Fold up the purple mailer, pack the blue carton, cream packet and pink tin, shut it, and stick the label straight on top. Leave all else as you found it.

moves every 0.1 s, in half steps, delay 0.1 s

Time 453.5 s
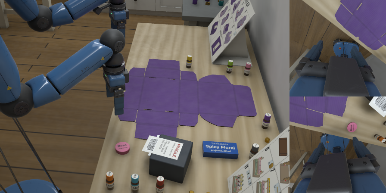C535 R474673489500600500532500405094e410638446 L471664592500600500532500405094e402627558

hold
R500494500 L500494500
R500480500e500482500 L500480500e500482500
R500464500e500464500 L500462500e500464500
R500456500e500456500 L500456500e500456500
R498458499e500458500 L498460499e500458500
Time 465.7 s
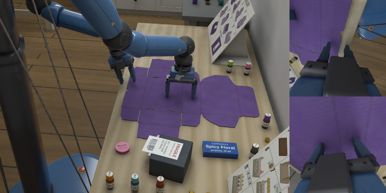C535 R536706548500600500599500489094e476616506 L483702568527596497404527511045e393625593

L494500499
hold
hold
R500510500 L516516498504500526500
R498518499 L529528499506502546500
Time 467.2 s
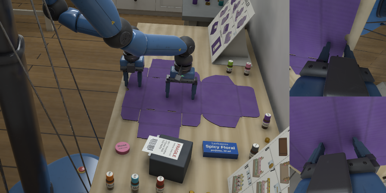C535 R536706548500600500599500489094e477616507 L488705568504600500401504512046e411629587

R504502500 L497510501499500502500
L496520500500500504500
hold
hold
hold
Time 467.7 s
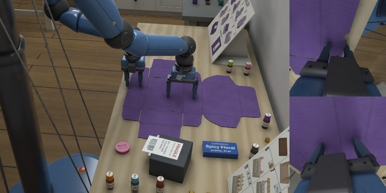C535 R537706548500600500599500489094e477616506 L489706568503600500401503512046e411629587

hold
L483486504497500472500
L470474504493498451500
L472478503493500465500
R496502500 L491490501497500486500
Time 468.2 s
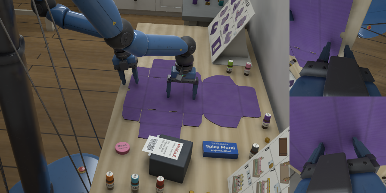C535 R537706548500600500599500489094e477616506 L484702568524597497404525511045e398627591

hold
hold
hold
hold
hold
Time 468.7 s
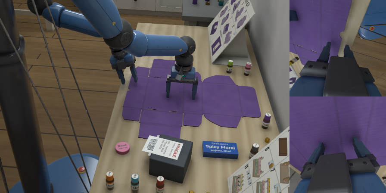C535 R537706548500600500599500489094e477616506 L484702568528596497405528511045e394625592

R500512500 L510516502502502525500
R500520500 L522530501506502546500
L527524498505500535500
L520516500
R498520499 L514508502
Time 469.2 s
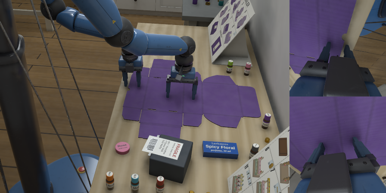C535 R537706548500600500599500489094e478615507 L487707568506600499401506512045e408628587

L515502500
L515500500
L516498498
L515496500
L515490500
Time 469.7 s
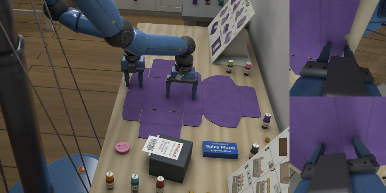C535 R537706548500600500599500489094e478615507 L489707568505600500401505512047e411629587

L518482499
L518474499499500493500
L522466499498500490500
L528460497498500488500
L537454496497500486500
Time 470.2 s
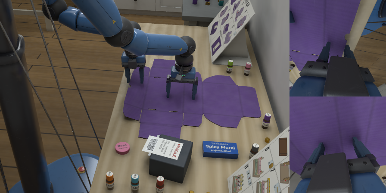C535 R537706548500600500599500489094e478615507 L490700568507600499401507512047e410629587

L539454495496500483500
L521464496497500477500
L496480500497500471500
L472508505496500470500
L460534507494500473500
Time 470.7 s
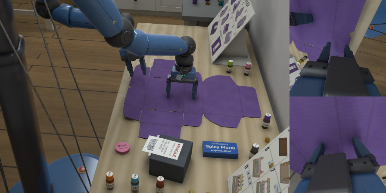C535 R537706548500600500599500489093e478615507 L492692567526596497404526512045e403628589

L472552505496500479500
L490558502499500487500
L500540500
L502514501
hold
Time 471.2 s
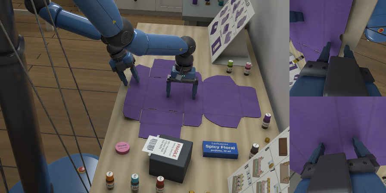C535 R537706548500600500599500489093e478615507 L487703568539592495409539512045e392625593

hold
hold
hold
L506502502
L507502503
L506502502
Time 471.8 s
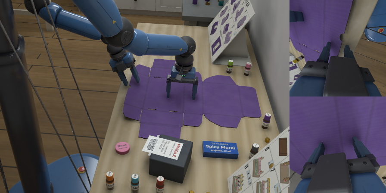C535 R537706548500600500599500489093e478615507 L487703568539592495409539512045e392625593

hold
hold
R496506498
R499492497
R512490498500502500500
R521496496500504500500 L503498499
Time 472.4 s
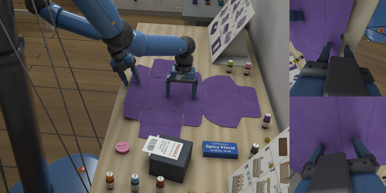C535 R537706548500600500599500489094e476616506 L488704569539592495409539511045e392625593

R514506497 L512498497499500497500
R505512498 L525494493500500496500
R502516501 L524480489500500496500
R500520500 L521466487499500497500
L530456485499500497500
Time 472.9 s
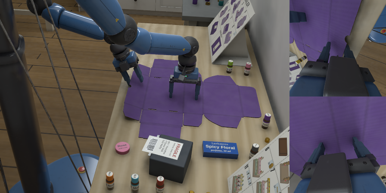C535 R540706548500600500599500488094e481613508 L491701567541591495410541511046e394625592

L544452484
L556454485499500502500
R498522499 L564464488
L569478491498500499500
L569492491497500497500
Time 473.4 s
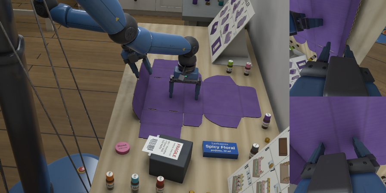C535 R540706548500600500599500488094e481613508 L501690564541591495410541512046e402627590

L567508492497500492500
L562520492497500486500
L553530494497500481500
L545536496498500480500
L533536499498500480500
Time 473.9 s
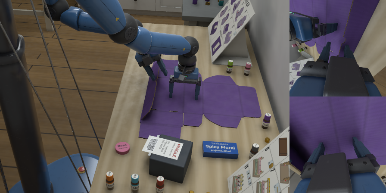C535 R540706548500600500599500488094e481613508 L517692562549587494414550511045e413629587

L522534499497500481500
L520536500497500486500
L520538500
L519536502499500497500
L517534501
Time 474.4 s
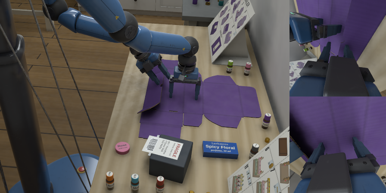C535 R540706548500600500599500488093e482612509 L520695561560579492421561510044e412629587

hold
L515532500
hold
hold
hold
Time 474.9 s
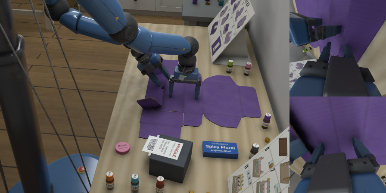C535 R540706548500600500599500488093e482612508 L521697561561579492421561510045e413629586

L508516501
hold
hold
R499516497 L506504502501500513500
R498514499 L498490504504500532500
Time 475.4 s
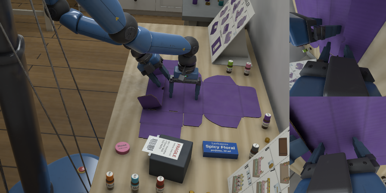C535 R540706548500600500599500488093e482612508 L521698561561579492422561510045e413629586

R498512499 L475476509505500544500
L447466517507500549500
R499508497 L429482519507500551500
R500504500 L424506520506500546500
R500494500 L442530514505500535500
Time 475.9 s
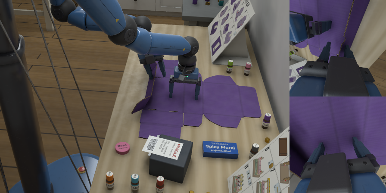C535 R540706548500600500599500488093e480614508 L511692564526596497404526512045e419629585

R500486500 L462542508502500520500
L480528502501500509500
R496496498
hold
R500500500
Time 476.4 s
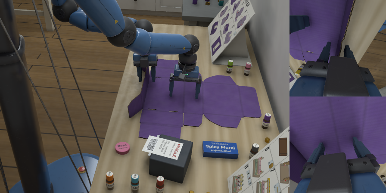C535 R540705548500600500599500488094e479615507 L502698566509600498401509512045e420629585

hold
hold
hold
L498502499
L496500498
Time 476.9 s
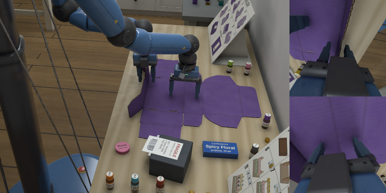C535 R540705548500600500599500488094e479615507 L502698566509600498401509513045e420629585

hold
hold
hold
L500502500500500496460
R503498499 L497500501499500491460
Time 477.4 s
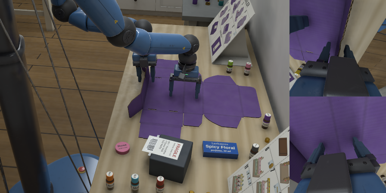C535 R540705548500600500599500488094e479614507 L502698566510600498401510512045e420629585

L497500501501500494460
L498500499
L501500498500500500463
hold
hold
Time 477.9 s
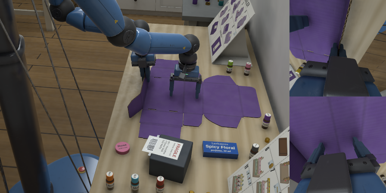C535 R540704547500600500599500488094e479614507 L502698565513599499402513513007e417629585

R497500501 L496500498
R485500500501494498500 L482500492500494500500
R470500500501488498500 L463500484500486500500
R458498502500482500500 L447500477500482500500
R452498501500480500500 L439500474500480500500
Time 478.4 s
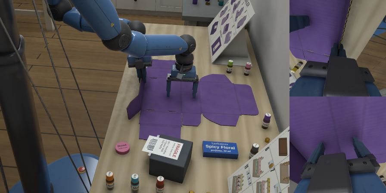C535 R536704548500600500600500494094e475617505 L496698563513599500401513505007e414629586

R454500500500482500500 L447500477500482500500
R464502502500484500500 L459502480499486502500
R481510503 L477502488
R494520499
R500518500
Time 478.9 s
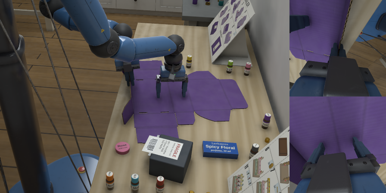C535 R527706548501600500600499507094e467621501 L485698558513599501401513493007e406628590

R502510501
R502510501
R502510501500500500500
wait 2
L500500500500500500538
hold
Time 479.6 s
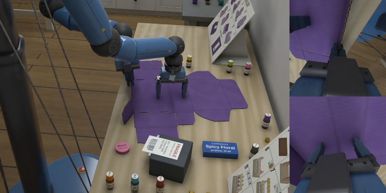C535 R527706548500600500600500507094e468621502 L485698558513599501401513493007e406628590

hold
hold
hold
hold
hold
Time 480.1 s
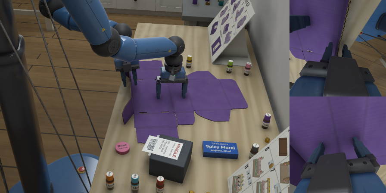C535 R527706548500600500600500507094e468621502 L485698558513599501401513493041e406628590

hold
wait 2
L502496527498500504500
L500486572499500508500
L496486605499500513500
L497496614501500513500
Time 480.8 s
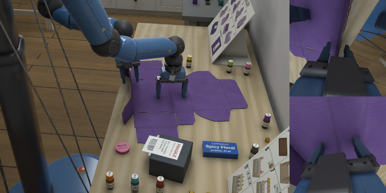C535 R527706548500600500600500507094e468621502 L485697565510599500401510493045e404628590

L502520607501500513500
L508550597500500511500
L519554571
R501510498 L539528536
L551506507
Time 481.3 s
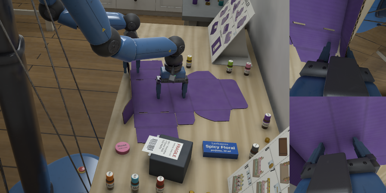C535 R527706548500600500600500507094e468621502 L486704591501600499400500493045e408628584

L555500489502500501500
L552502475
L550500460
L541500450
L530500445
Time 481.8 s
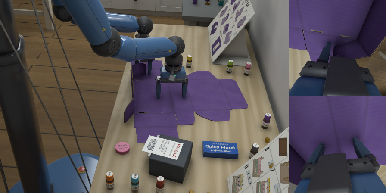C535 R527706548500600500600500507094e468621502 L500705588500600500400500493045e422629585

L514500443
L497500442
L481500448
L472500458
L471502470
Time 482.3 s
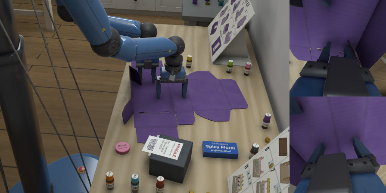C535 R527706548500600500600500507094e468621502 L501705572500600500400500493045e424629584

L475502483
L486500492
L493502495
L506492507
L528474527
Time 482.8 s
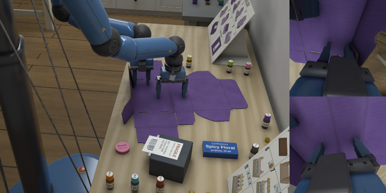C535 R527706548500600500600500507094e468621502 L496704568501600500400501493044e420629585

R502490490500510500500 L537444540500498500500
R506454476502528501500 L526412542499496502500
R514440458504550502500 L526410542499476502500
R516464433503572503500 L539434547498442504500
R519490419502586505500 L551464548498420504500
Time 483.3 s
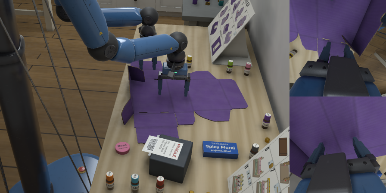C535 R529699543499600502599501487094e464623498 L504688577500600499401500485045e424629585

R520502417502590505500 L558490547496412505500
R524502419503588503500 L562504544496410505500
R524502419503588503500 L562508544496408505500
R521502420503588503500 L560508543497410503500
R519502419503588503500 L558510542497410503500
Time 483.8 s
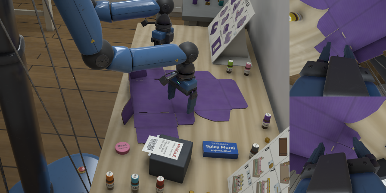C535 R535698520498600506556506417094e462625489 L519684590498600494444494417045e440626587

R517500435503572503500 L552530535497420503500
R509500465501540503500 L540564528499438502500
R503502488499514502500 L525568517500462500500
R501500498 L509542508500484500500
L499516502
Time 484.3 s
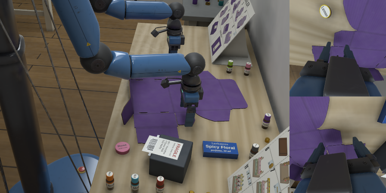C535 R538698507499600509507509401094e462626485 L532696599500600491506491401045e454621591

L498504499
hold
hold
hold
R501516503500500500460 L499516497
